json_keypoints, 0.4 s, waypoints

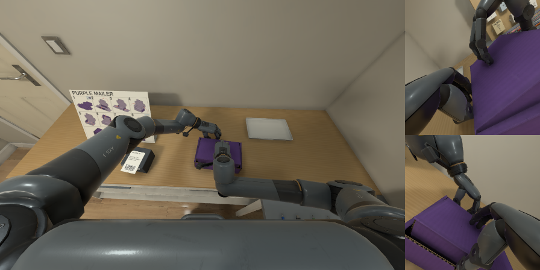R 436 -79 94, 20 -3 -98, 97 -16 20, 75, tips 16 -4 123, 27 86 125, 6 89 124, -16 83 121. L 557 -65 46, -11 -32 -94, 7 94 -33, 16, tips 17 -31 124, 25 -63 125, 6 -63 124, -14 -63 121. Base. Head 0 55. Camera 122 0 711, 57 0 -82, 0 -100 0
{"right": {"points": [412.4, -74.8, 211.6, 390.6, -71.0, 84.5, 482.1, -86.1, 103.6], "thumb": [16.3, -3.7, 122.9], "index": [27.1, 86.0, 124.5], "middle": [5.6, 88.8, 124.0], "ring": [-15.9, 83.3, 120.6]}, "left": {"points": [570.4, -26.6, 158.6, 558.4, -48.4, 39.8, 555.8, -82.2, 51.7], "thumb": [16.7, -30.6, 123.8], "index": [24.9, -62.9, 124.5], "middle": [5.6, -63.2, 124.4], "ring": [-14.0, -63.2, 121.3]}, "base": [0.0, 0.0, 0.000], "head": [0.002, 0.959]}

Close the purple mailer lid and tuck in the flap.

{"right": {"points": [412.1, -75.2, 208.3, 401.1, -73.3, 82.3, 478.3, -86.1, 101.0], "thumb": [17.6, 8.2, 123.9], "index": [27.2, 90.3, 124.5], "middle": [5.6, 89.8, 125.0], "ring": [-16.9, 90.3, 120.6]}, "left": {"points": [568.7, -27.0, 157.7, 556.5, -48.8, 39.0, 553.7, -82.6, 50.9], "thumb": [16.7, -30.4, 123.8], "index": [25.0, -63.5, 124.7], "middle": [5.6, -63.4, 124.5], "ring": [-14.5, -63.2, 121.4]}, "base": [-0.1, 0.0, 0.000]}
